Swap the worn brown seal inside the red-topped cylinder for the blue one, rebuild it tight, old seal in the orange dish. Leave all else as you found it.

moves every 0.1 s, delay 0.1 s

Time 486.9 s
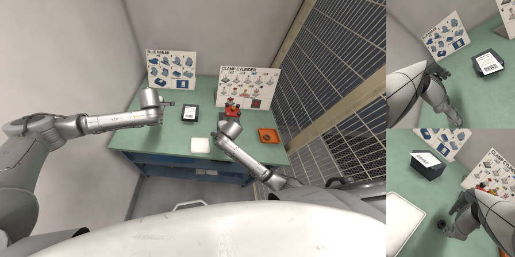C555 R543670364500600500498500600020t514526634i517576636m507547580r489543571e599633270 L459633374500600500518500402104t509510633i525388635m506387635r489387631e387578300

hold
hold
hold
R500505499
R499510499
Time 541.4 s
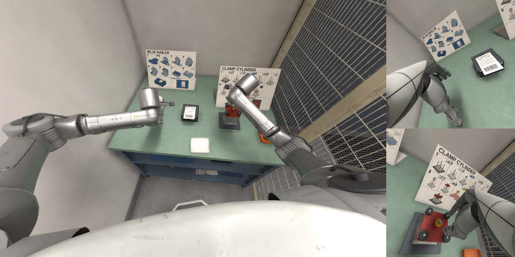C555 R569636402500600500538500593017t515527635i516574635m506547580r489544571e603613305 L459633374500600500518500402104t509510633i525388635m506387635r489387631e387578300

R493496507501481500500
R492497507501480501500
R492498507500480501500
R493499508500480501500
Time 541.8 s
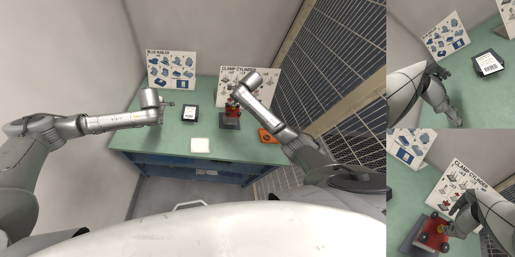C555 R566635406501600500510500599017t515527635i516574635m506547580r489544571e607609306 L459633374500600500518500402104t509510633i525388635m506387635r489387631e387578300

R492500509500480501500
R492501508500481501500
R492504508500481500500
R493507508501481500500
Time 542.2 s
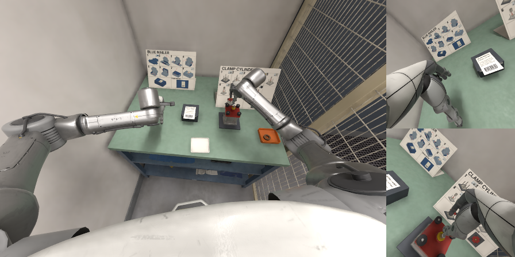C555 R562635409500600499481501598017t515527635i516574635m506547580r489544571e610604309 L459633374500600500518500402104t509510633i525388635m506387635r489387631e387578300

R493511506501482501500
R495513504500484501500
R497512503500488501500
R498510501500492501500
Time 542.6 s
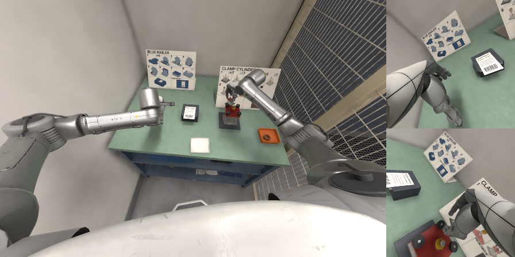C555 R560640413501600500456501590017t515527635i516574635m506547580r489544571e610601312 L459633374500600500518500402104t509510633i525388635m506387635r489387631e387578300

R499506499
hold
hold
hold
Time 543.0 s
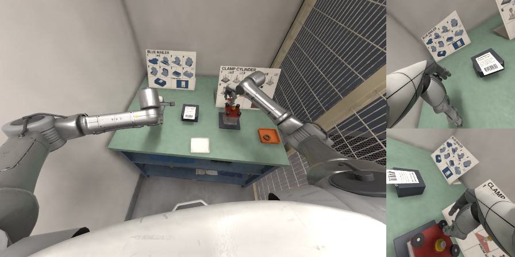C555 R559643413500600500450500586017t515527635i516574635m506547580r489544571e610601312 L459633373500600500518500402104t509510633i525388635m506387635r489387631e387578300

hold
hold
hold
R500499497
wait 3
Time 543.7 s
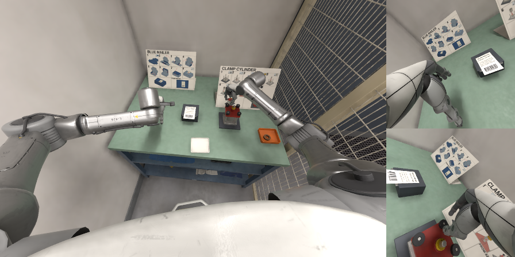C555 R560643413500600500450500586017t515527635i516574635m506547580r489544571e610601312 L459633374500600500518500402104t509510633i525388635m506387635r489387631e387578300

R500504498
R500508497
R500512498
R500513499t501503500i500498500
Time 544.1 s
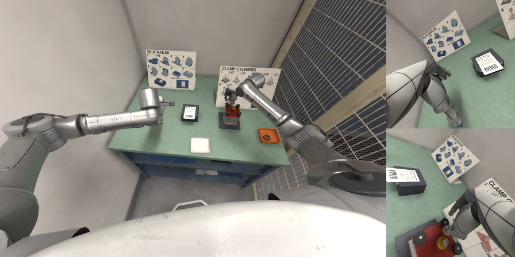C555 R560646412500600499450500586017t515527635i516574635m506547580r489544571e610602311 L459633374500600500518500402104t509510633i525388635m506387635r489387631e387578300

R499512499t501506500i500495500
R499509498t501506500i500495500
R499505498t501504500i500494500
R500502498500502500500t500504498i500494498
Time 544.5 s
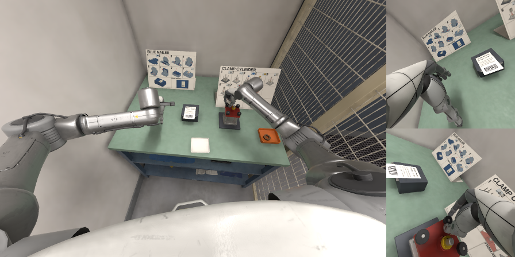C555 R560651412500600499450500586011t516532635i516572636m506547580r489544571e609603310 L459633374500600500518500402104t509510633i525388635m506387635r489387631e387578300

R500500499500511500500t501511496i502487496m500500497r500500497
R500500499500522499500t501518494i503480493
R500499498500536499500t501518494m500500496r500500497
R500499498501547499500t501518495m500500497r500500497
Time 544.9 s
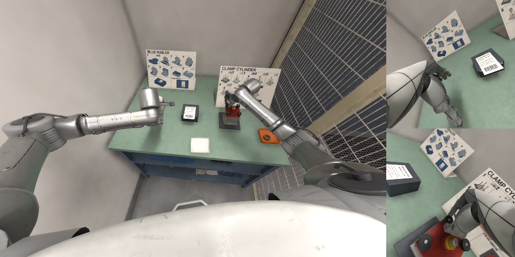C555 R560651412500600499470501595008t516534634i517570635m506547577r489544568e606607309 L459633373500600500518500402104t509510633i525388635m506387635r489387631e387578300

R500499499501553499500t501517495m500500497r500500497
R500499499500554499500t501518495m500500497r500500497
R499499499500554499500t501518494m500500497r500501497e446505519
R499499499500553498500t501514496i502486496r500500498
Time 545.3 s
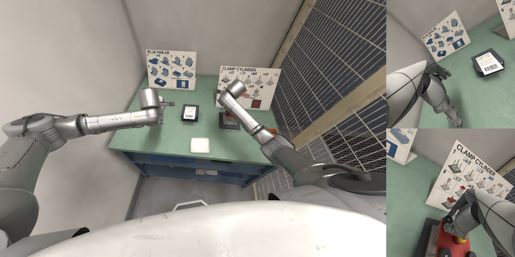C555 R560651413498600500544501590008t516534634i517569635m507547573r490544564e589616309 L459633374500600500518500402104t509510633i525388635m506387635r489387631e388578300

R500499499500544498500t500505499i500495499m500500501r500500501
R499498498500532498500t500501500i500501500m500500502
R499498499500517498500t500501499i500502500r500500502
Rt500500499
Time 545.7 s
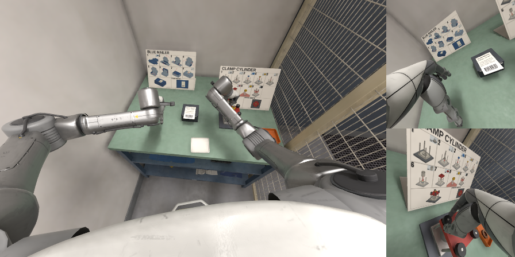C555 R560651412499600500585500553011t515532634i517571635m507547573r489544565e572615315 L459633374500600500518500402104t509510633i525388635m506387635r489387631e388578300

Ri500501500
Rt500498500i500503500
hold
Ri500501500
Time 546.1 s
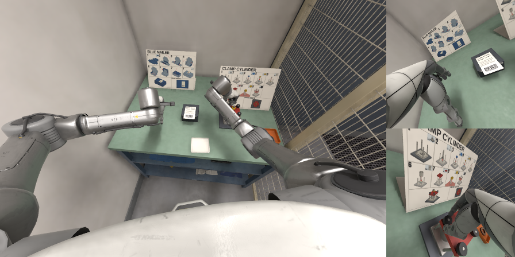C555 R560651412500600500586500551014t515530634i517573635m507547574r489544565e570614316 L459633373500600500518500402104t509510633i525388635m506387635r489387631e388578300

Rt500498500m500500502r500500502
R501499499r500500504
Ri499500500m500500502r500500504
Rm500500502r500500503
Rm500500502r500500502
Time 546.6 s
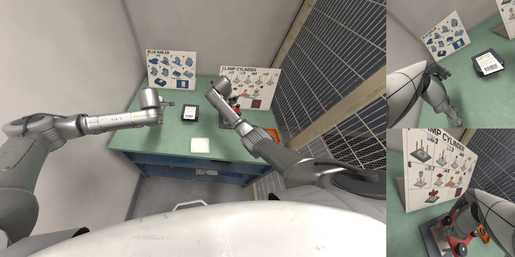C555 R560651412500600500586500551016t515528634i516574635m507547576r489544570e570614317 L459633373500600500518500402104t509510633i525388635m506387635r489387631e388578300

Rm500500502
R500499499500496500500m500500502
R500499499500487500500m500500502
R500499499500475501500m500501502
R501498498500465501500e536504486
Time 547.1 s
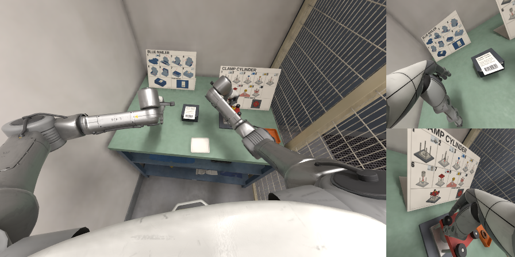C555 R560651412501600500581500558016t515528634i516574635m507546579r489544571e572615315 L459634373500600500518500402104t509510633i525388635m506387635r489387631e388578300

R501499498500458500500
R501499498500456500500
R500499498500460501500
R500498499500469502500
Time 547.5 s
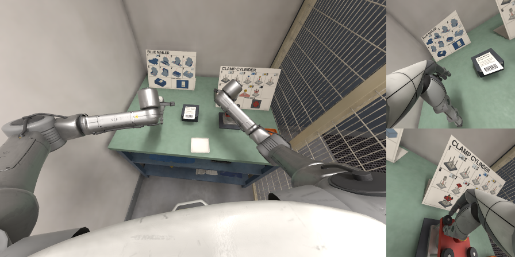C555 R560651412501600499538500593016t515528634i516574635m507547580r489544571e588616309 L459634374500600500518500402104t509510633i525388635m506387635r489387631e387578300

R499498499501480502500
R499498499501491501500
hold
hold
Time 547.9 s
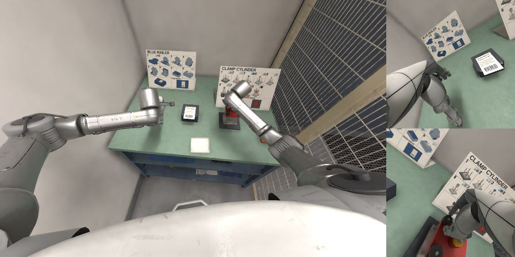C555 R560651413501600500507500600016t515528634i516574635m507547580r489544571e596614307 L459634374500600500518500402104t509510633i525388635m506387635r489387631e387578300

Rt500502500i500497500
Rt500504500i500496500
Ri500495500
Rt500503500i500495500
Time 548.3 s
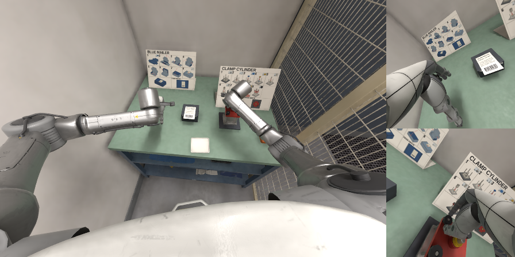C555 R560651413500600500507500600013t515531634i516572635m507547580r489544571e596614307 L459634374500600500518500402104t509510633i525388635m506387635r489387631e387578300

Rt500503501i500501500
R500499498t500500501i500501500
Rt500505499i501491498m500500499
Rt501513495i503483495m500500496r500500497
Rt502518494i504478493
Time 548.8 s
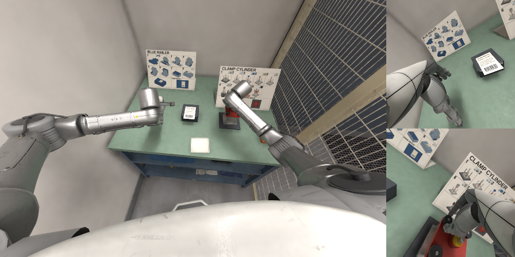C555 R560651412500600500507500600010t516533635i516571636m507547580r489544571e597614307 L459634374500600500518500402104t509510633i525388635m506387635r489387631e387578300

Rt501517494i503479493m500500497r500500497
R499499498500504500500t501517494m500500497r500500497
R499499498500513500500t501517494m500500497r500500497e489501506
R500498499500525500500t501517494m500500497r500500497
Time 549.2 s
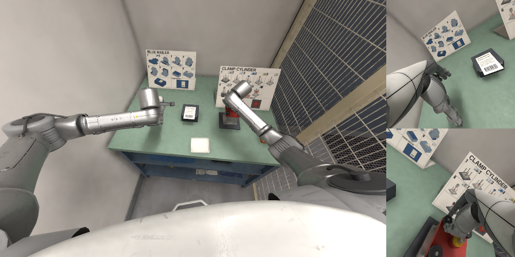C555 R560651412500600500509500600008t516534634i516569635m507548575r489544567e596615307 L459634373500600500518500402104t509510633i525388635m506387635r489387631e387578300

R500498499500536500500t501517494m500500497r500501497
R499499499500542500500t501518494m500500497r500501497
R497498499500545499500t502519494i503482494m500500497r500501497
R496498500500540499500t501510498i501491498m500500499r500500499
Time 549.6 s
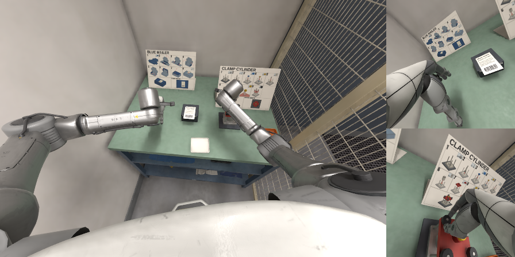C555 R561651412499600500553501585009t516532634i517567635m507548571r489545563e584617310 L459633374500600500518500402104t509510633i525388635m506387635r489387631e387578300

R495498501500531499500t500501500i500502501m500500502r500499502
R496498502500520499500t500500499i500503500
R498499501500510499500
R499498499t500501499i500501499
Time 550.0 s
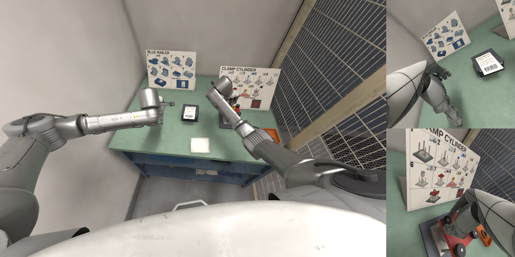C555 R560651412499600500585501553012t515530634i517569636m507548572r490544563e570615316 L459634374500600500518500402104t509510633i525388635m506387635r489387631e388578300

Rt500499500
Rt500498500i500502500
Rt500498500
R500498499
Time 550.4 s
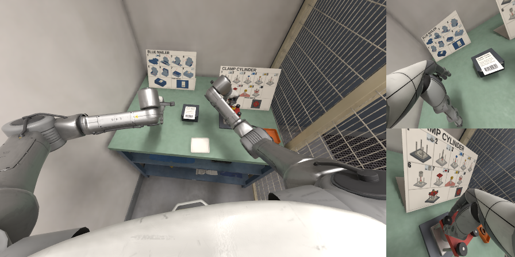C555 R560651412500600500586500550014t515530633i517571635m507548572r489544564e569614316 L459633373500600500518500402104t509510633i525388635m506387635r489387631e387578300

R500491499i500502500m500499503r500500503e502495505
R501481499500499500500t500497501i500504500m500498504r500500505e504494506
R501469495500496500500t499494501i500507500m500498504r500500506e508494505
R501460490500491500500t498491501i499509501m500499503
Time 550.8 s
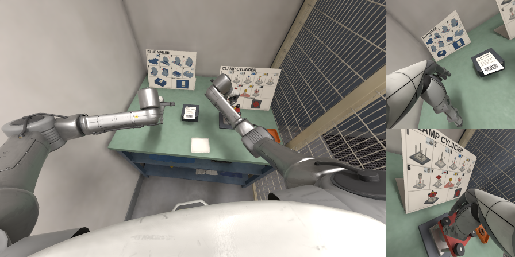C555 R560647412500600500586500551016t515528633i517574635m507547575r489544567e570613317 L459634373500600500518500402104t509510633i525388635m506387635r489387631e388578300

R503455483500486500500t498489500i499510500m499501504
R504457476499483500500t499490500i500509500r500500501
R505461471499483500500
R505468469499485500500
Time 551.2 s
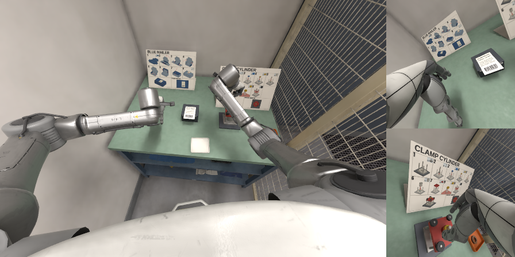C555 R561628405500600500573500568036t513514634i516587635m506547580r489544571e581615314 L459634373500600500518500402104t509510633i525388635m506387635r489387631e388578300

R504477474499490500500
R503485482499495500500
R501493490499498500500
R500497496
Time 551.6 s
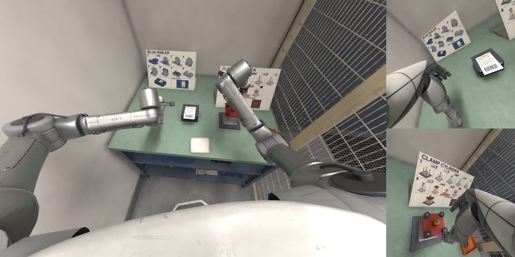C555 R563620396500600500564500577038t512513634i516588635m506547580r489544571e585616311 L459633374500600500518500402104t509510633i525388635m506387635r489387631e387578300

hold
hold
hold
hold
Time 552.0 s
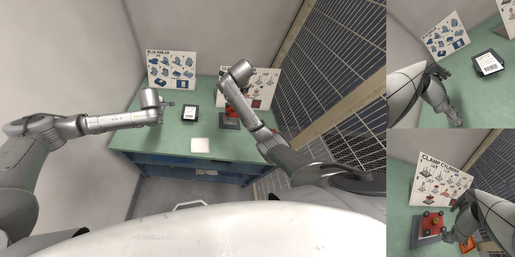C555 R563619395500600500564500577038t512513634i516588635m506547580r489544571e585616311 L459634374500600500518500402104t509510633i525388635m506387635r489387631e388578300

hold
hold
hold
hold
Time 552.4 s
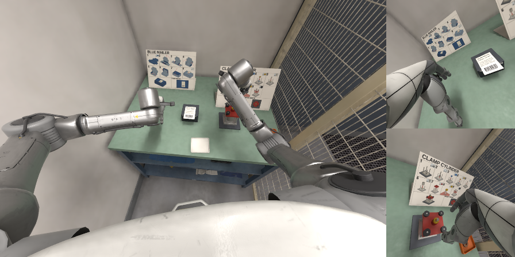C555 R563619395500600500564500577038t512513634i516588635m506547580r489544571e585616311 L459634374500600500518500402104t509510633i525388635m506387635r489387631e387578300

hold
hold
hold
hold
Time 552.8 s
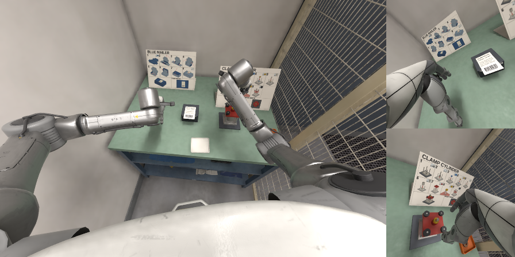C555 R563619395500600500564500577038t512513634i516588635m506547580r489544571e585616311 L459634374500600500518500402104t509510633i525388635m506387635r489387631e388578300

done
